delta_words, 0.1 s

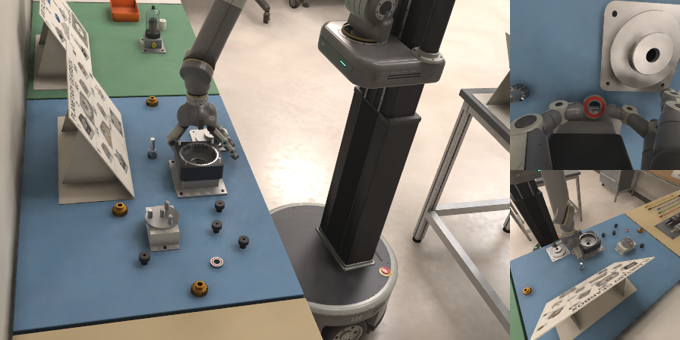R -49 1026 1432, 5 100 -4, 97 -3 26, 33, tips 0 -30 158, 30 114 166, 0 26 160, -30 112 167. Base. Camera 1044, 7 59 80, 99 -12 0

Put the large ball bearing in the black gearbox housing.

R right 1 up 12 away 1 tipaway 0 close 15t500508496i500492505m500485494r500493505
